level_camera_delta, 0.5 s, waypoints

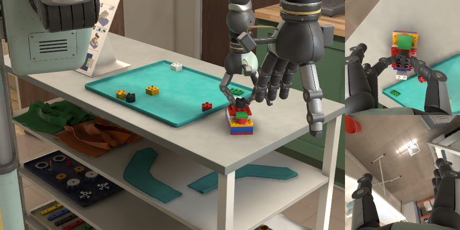R 189 358 838, 0 100 0, -29 0 96, 126, tips 0 -75 145, 23 74 147, 0 74 147, -23 74 147. L 190 613 1498, 4 100 1, -100 4 -3, 26, tips 0 24 145, 23 -77 145, 0 -20 146, -23 -79 145. Base. Camera 702, 0 40 92, 100 1 0

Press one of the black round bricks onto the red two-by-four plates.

R500500500 L500504501500500502485t500488496i500500500m500518494r500500500 B500500500
